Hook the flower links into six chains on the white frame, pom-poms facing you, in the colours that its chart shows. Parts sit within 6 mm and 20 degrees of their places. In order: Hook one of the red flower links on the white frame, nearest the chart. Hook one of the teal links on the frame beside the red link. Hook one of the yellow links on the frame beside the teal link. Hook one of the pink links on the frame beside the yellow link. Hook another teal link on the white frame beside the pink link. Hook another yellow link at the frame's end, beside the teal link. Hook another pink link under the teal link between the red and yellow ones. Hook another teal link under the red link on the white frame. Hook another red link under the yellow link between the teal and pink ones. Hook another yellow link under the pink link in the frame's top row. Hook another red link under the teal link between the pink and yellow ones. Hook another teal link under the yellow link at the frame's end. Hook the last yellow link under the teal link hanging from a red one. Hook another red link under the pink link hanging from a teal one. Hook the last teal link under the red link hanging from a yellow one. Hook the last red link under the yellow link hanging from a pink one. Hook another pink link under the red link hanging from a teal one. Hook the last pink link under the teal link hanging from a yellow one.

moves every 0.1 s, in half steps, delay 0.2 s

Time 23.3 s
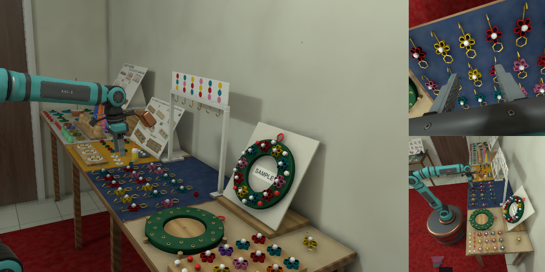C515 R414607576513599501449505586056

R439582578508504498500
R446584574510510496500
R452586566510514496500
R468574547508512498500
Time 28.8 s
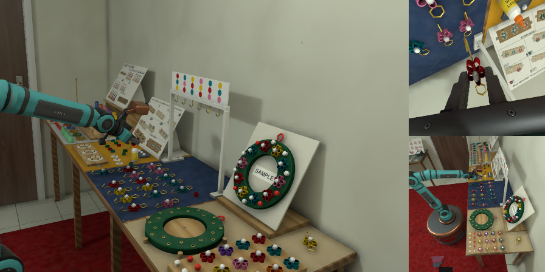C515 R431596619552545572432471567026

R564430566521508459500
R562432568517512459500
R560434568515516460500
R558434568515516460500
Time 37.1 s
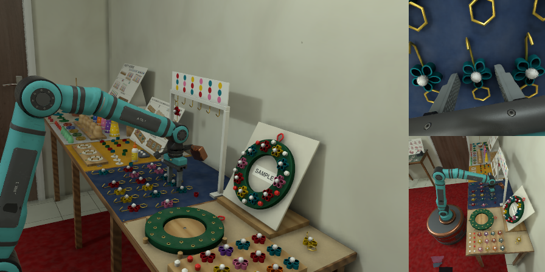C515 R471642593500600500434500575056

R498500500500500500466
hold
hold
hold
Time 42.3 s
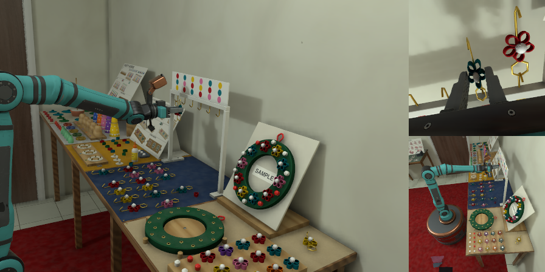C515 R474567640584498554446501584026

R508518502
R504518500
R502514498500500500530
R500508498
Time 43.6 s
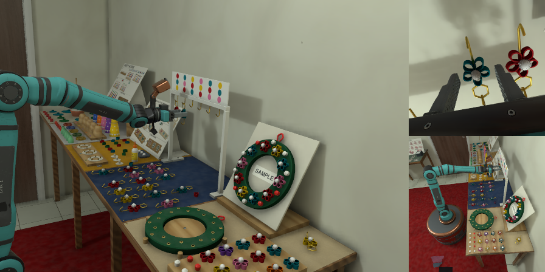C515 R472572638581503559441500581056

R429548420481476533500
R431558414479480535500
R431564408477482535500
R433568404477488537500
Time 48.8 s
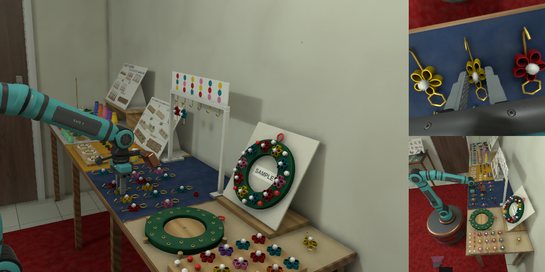C515 R419642565500600500441500581026

R504454504519498485500
R512444508527500479500
R518438515533498473500
R523436521535498471500
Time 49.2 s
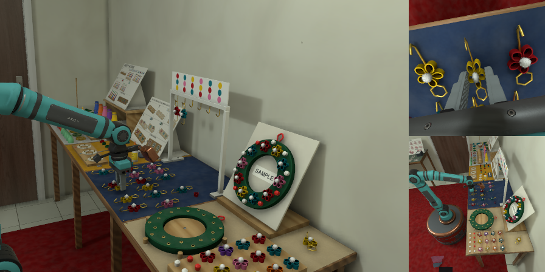C515 R420635566508599510440497580026

R527436525533498471500
R533436531533498471500
R539434535531498469500
R547430540533498467500
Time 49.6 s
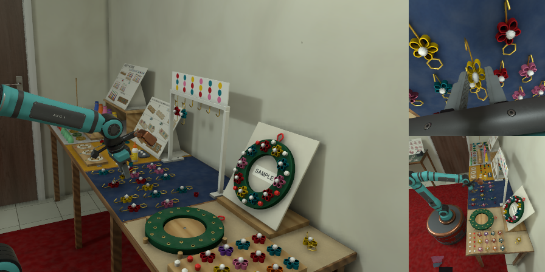C515 R425622571525592531438491578026

R553426544531498467500
R556424548531498465500
R562424554529500465500
R566424558529500465500
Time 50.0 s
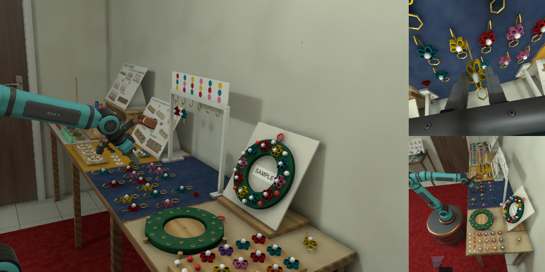C515 R435609579542577548435489575026

R570422562529502465500
R574420566527502463500
R576420570527504463500
R578420575525506463500
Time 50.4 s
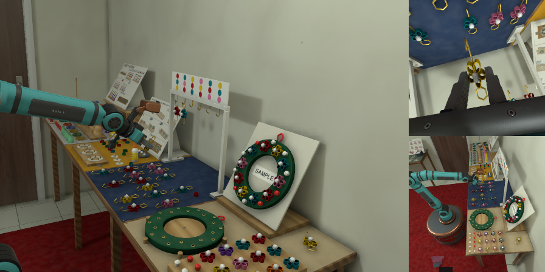C515 R448594591557556560433490573026

R578422577525508463500
R578422579525510463500
R578428579523512463500
R574434578523514463500
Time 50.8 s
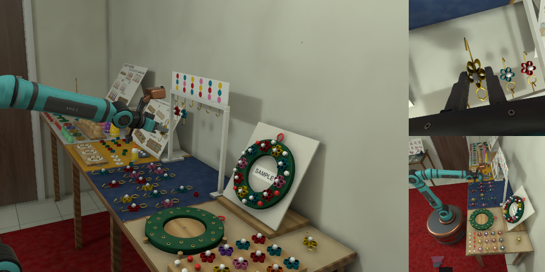C515 R463579605570531564434493575026

R570446572519518465500
R562458566517518467500
R552474550513516474500
R539484535509512482500
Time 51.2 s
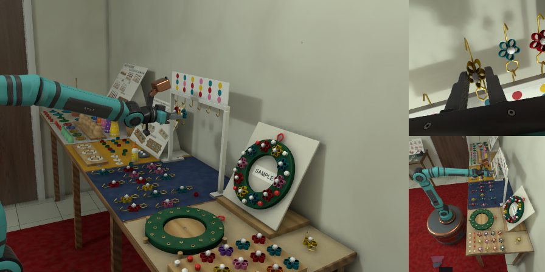C515 R476568619581507559441497581026

R521494517
R508498506
hold
hold
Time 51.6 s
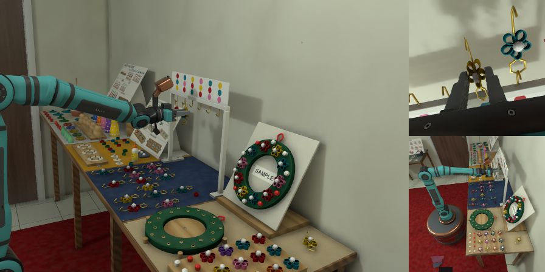C515 R481566624584498555445499584026

R510502504
R522502511
R528508515
R522512513
R514516506
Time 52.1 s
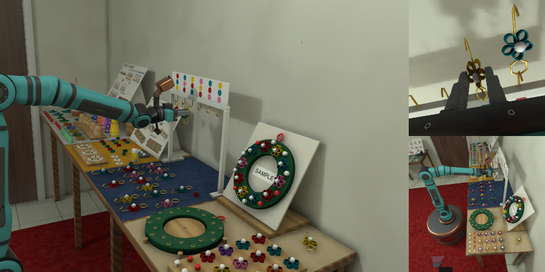C515 R484566625584498555445499584026

R508520504
R504520500
R500514500502500500530
hold
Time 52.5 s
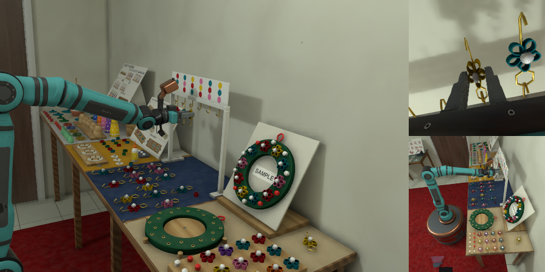C515 R487570627584498555445499584026

hold
hold
hold
hold
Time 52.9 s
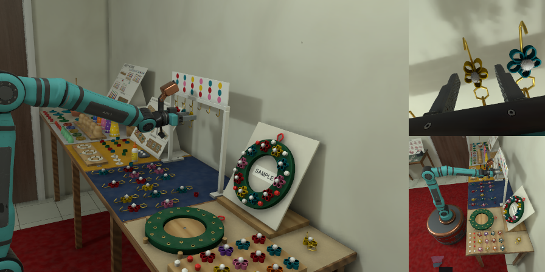C515 R487571627584498555445498584056

hold
hold
R498500496
hold
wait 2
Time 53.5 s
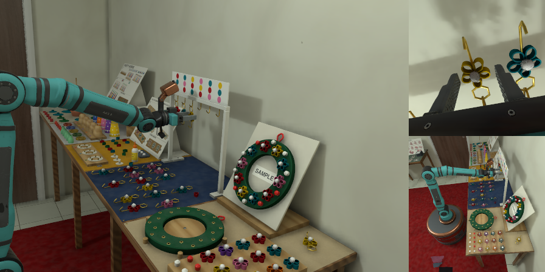C515 R486571627584498555445498584056

R486502490
R471508481498496502500
R447524470496490512500
R431548464491484520500
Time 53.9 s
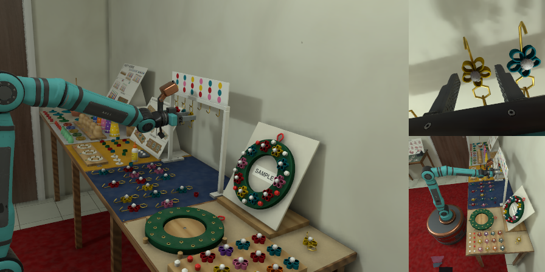C515 R484571626583498555445498583056

R427572464489482528500
R435590468485482534500
R447600476483484537500
R455600483481488537500
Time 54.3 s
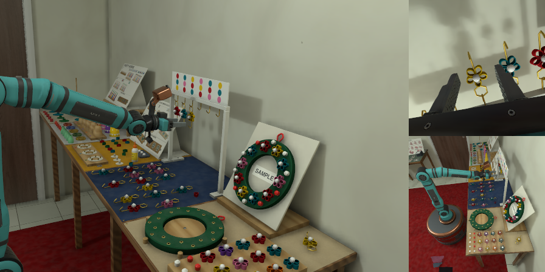C515 R472583619576515563437494577056

R460596489479492533500
R464588495479494531500
R462582501477496531500
R460582507475500531500
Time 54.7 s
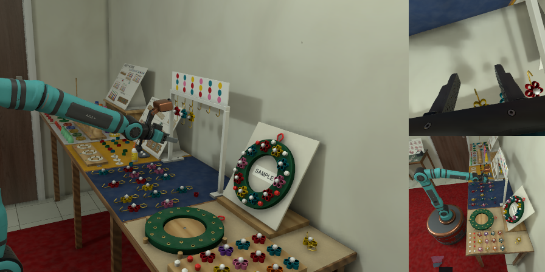C515 R464602617565541564434489574056

R455582517471502529500
R451584526469504527500
R451584534467506525500
R455582537467508519500
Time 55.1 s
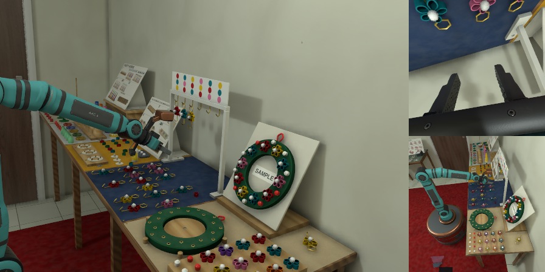C515 R455618621556563553437491577056

R469572531472508513500
R483556521480506509500
R496534510488504506500
hold
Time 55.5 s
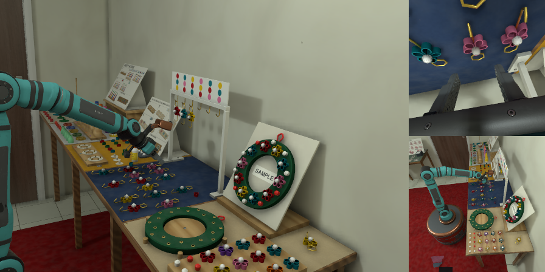C515 R450630626553576539441500581056

hold
hold
R504518502
R510534506502502500500
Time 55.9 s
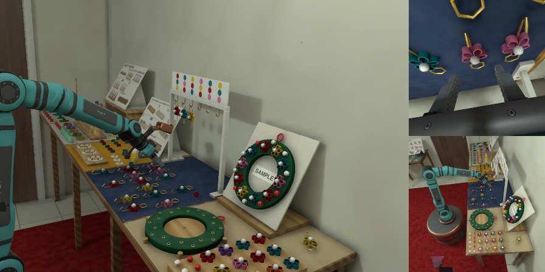C515 R450631626552577538441500581056

R512544508
R510540506
R506528502
R504516502
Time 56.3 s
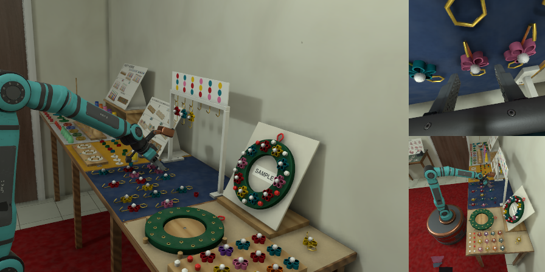C515 R452638628552576538442500581056

R502508500
hold
hold
R498500498500500500466
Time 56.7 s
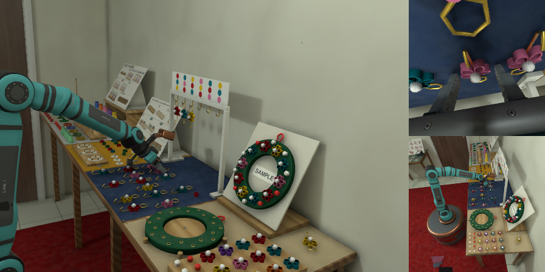C515 R453640628553576538442500581056

hold
hold
R500500498
hold
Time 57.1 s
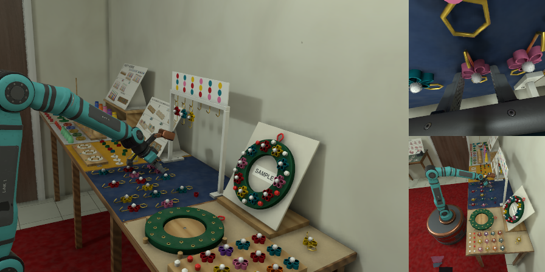C515 R453640628553576538442500581038

hold
hold
hold
hold
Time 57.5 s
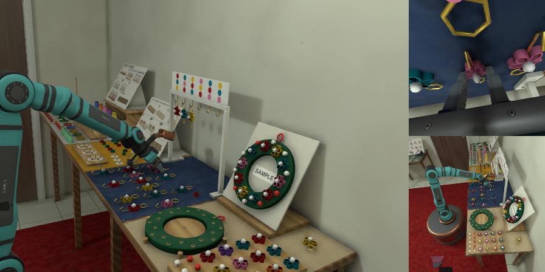C515 R453640628552576538442500581028

hold
R498488494504498498500
R498472488510496494500
R505450480522492491500
R511436472531490485500
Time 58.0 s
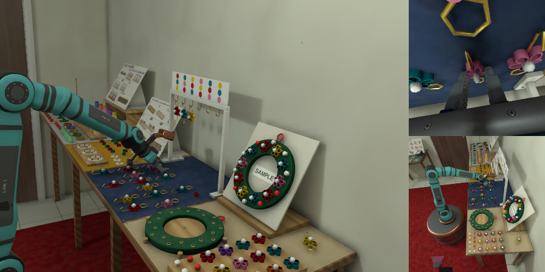C515 R453639628553576539441499581026

R521424465535490479500
R529418461535492475500
R535414461535494473500
R539414463535496473500
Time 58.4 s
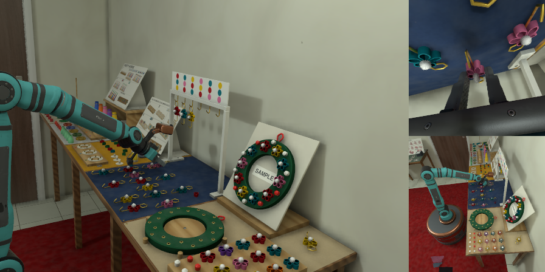C515 R456627623557561555436491576026

R541412465533498469500
R543412465531500467500
R543412467529500465500
R543416471529502465500
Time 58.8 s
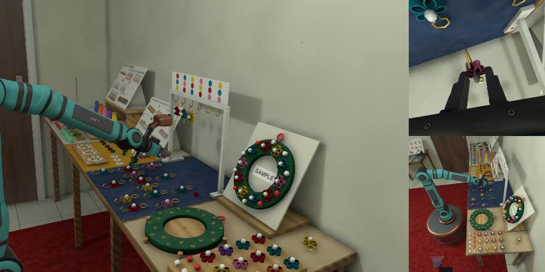C515 R464609616565533568432486572026

R543420477527502465500
R541422481527504465500
R539424483525506463500
R534426485525506463500
